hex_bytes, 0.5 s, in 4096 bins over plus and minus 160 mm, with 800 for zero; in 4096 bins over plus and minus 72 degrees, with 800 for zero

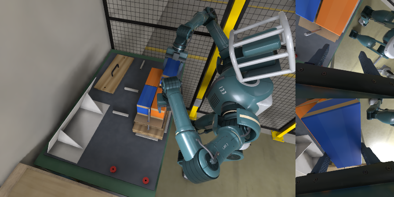R 139 649 698, -22 93 -29, 95 13 -28, 74. L 114 689 458, 8 99 10, 100 -8 -1, 78. Base. Camera 985, 1 79 61, 100 -1 0

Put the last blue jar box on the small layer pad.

922853B1880080080059D8008008008008008004AF800800800
